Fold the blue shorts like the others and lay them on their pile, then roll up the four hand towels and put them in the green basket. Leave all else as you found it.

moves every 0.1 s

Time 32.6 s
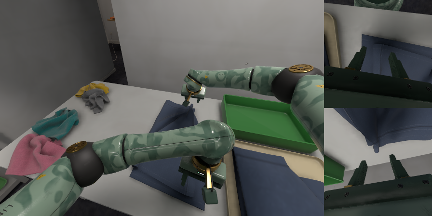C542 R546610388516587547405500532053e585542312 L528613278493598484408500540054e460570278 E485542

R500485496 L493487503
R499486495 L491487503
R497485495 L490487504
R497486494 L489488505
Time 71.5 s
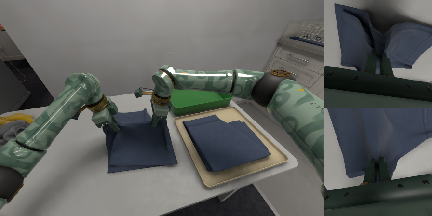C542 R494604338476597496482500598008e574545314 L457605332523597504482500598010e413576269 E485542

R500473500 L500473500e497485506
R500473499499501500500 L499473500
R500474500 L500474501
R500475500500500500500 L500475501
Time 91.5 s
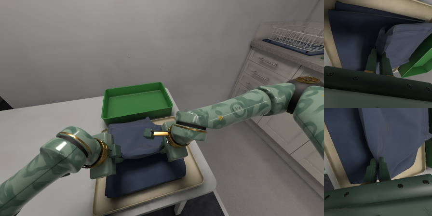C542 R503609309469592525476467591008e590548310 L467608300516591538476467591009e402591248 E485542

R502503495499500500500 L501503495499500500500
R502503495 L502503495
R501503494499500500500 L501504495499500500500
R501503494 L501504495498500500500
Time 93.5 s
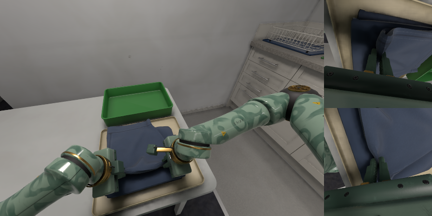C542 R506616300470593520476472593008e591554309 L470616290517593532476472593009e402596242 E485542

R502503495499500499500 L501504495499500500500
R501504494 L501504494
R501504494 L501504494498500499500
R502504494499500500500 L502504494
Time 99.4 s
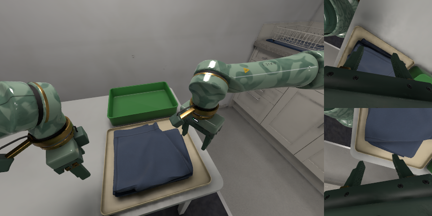C542 R529590306500600499430500572065e601529304 L448590286500600500444500583066e385553255 E485542

B503537505
B504542506
L499500499 B504547507
B504552508
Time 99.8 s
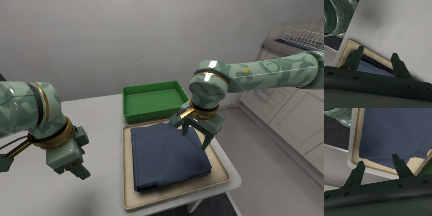C542 R529590306500600499430500572065e601529304 L448590286500600500444500583066e385553255 E485542

B505557508
B505561508
B505564509
B506566510
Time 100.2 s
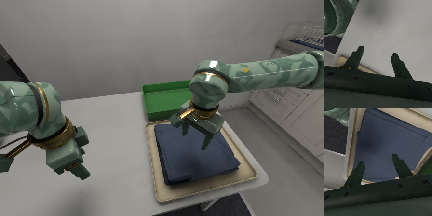C542 R529590306500600499430500572065e601529304 L448590286500600500444500583066e385553255 E485542

B506569510
B506571510
B506572510
B506572510
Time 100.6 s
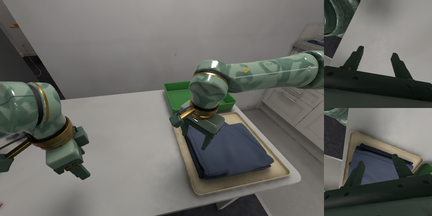C542 R529590306500600499430500572065e601529304 L448590286500600500444500583066e385553255 E485542

B506572510
B506571510
B506570510
B506568510
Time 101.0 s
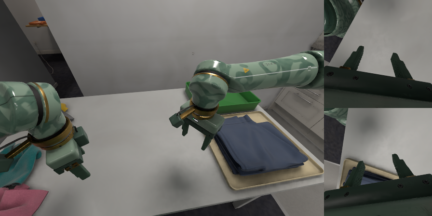C542 R529590306500600499430500572065e601529304 L448590286500600500444500583066e385553255 E485542

B506566509
B505563509
B505559509
B505555508
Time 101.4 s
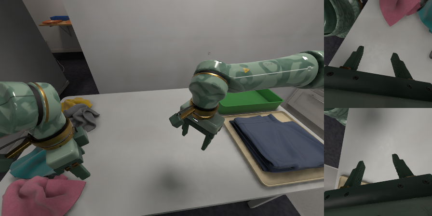C542 R529590306500600499430500572065e602529304 L448590286500600500444500583066e386553255 E485542

B505551507
B504546506
B503540506
B503535505
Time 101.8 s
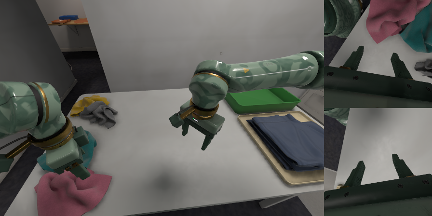C542 R529590306500600499430500572065e602529304 L448590286500600500444500583066e386553255 E485542

B503529504
B502523503
B501517503
B501510502
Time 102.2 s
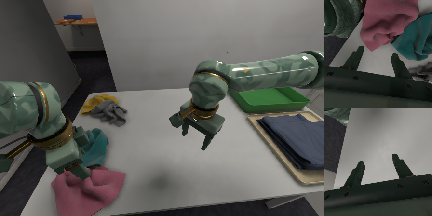C542 R529590306500600499430500572065e602529304 L448590286500600500444500583066e386553255 E485542

hold
R501500500
hold
hold
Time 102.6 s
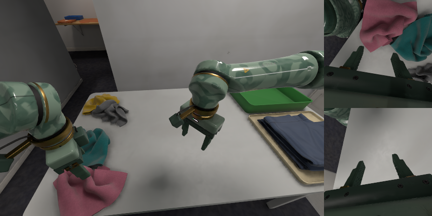C542 R529590306500600499430500572065e601529304 L448590286500600500444500583066e385553255 E485542

hold
hold
E501500
E511503
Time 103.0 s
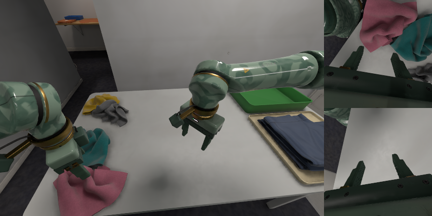C542 R529590306500600499430500572065e601529304 L448590286500600500444500583066e385553255 E485542

E536509
E569517
E596523
E606526
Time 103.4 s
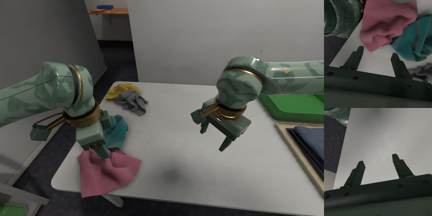C545 R547589299500600499449500586065e617528280 L464589297500600500465500594066e395552282 E498545

E595523
E565516
hold
hold
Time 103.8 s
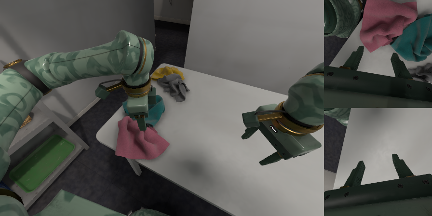C550 R568587281500600500479500598065e628526241 L489587307500600500497500600066e419550315 E517550

hold
hold
hold
hold
R488500503500497500500 L493500497500501500500
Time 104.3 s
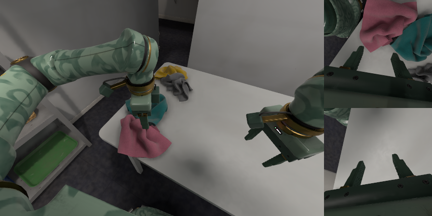C550 R569587281500600500480500598065e628526239 L490587307500600500499500600066e421550316 E518550

R475500507500494500496 L486500494500503500497
R460502511500492500500 L479502491500504500500
R452504514500490500496 L475504490500505500497
R450507515501488500500 L474506490500506500500
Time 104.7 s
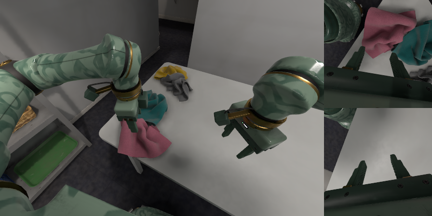C550 R552588286500600499467501594057e619526254 L481588304500600500505500600060e412551313 E518550

R451509515501487500497 L475507490500506500497
R454511514500487501500 L478509490500506500500
R457513513500488501496 L480511491500506501500
R460516513501488501500 L483513492500506501500e483512486
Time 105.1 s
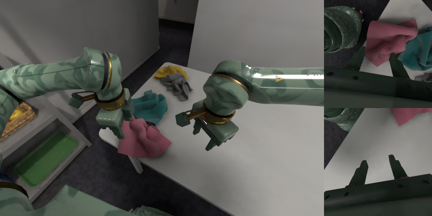C550 R532594292500600499451501587050e602528269 L472592300500600500514500599057e402554306 E518550

R462517514501487501497 L485514494500506500495
R464518513501487500500 L488516495499506500500
R467519513501488500497 L491517497499506500500
R470521513501488501500 L494518498500506500500
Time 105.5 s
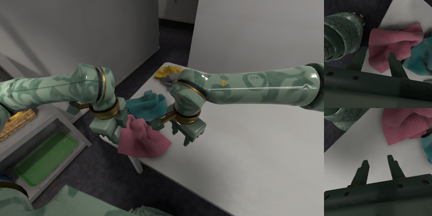C550 R517602298501600499435501576044e587532278 L467600298500600499523501597052e396559300 E518550

R473523512500488501500 L496520498501505500500
R475528512 L498526498501503500500
R478532511501498500500 L499531498500501500497
R484529509 L500529499e499521488
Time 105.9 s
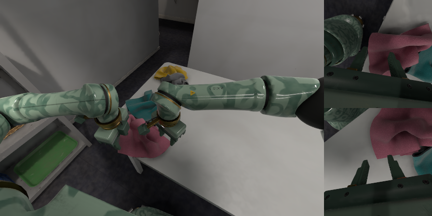C550 R507614303501600499429501570044e574540281 L466612298500600499527501596049e395566296 E518550

R490522506 L500522499e500517490
R496512503 L500511499e500509494
L500503499
L500500500
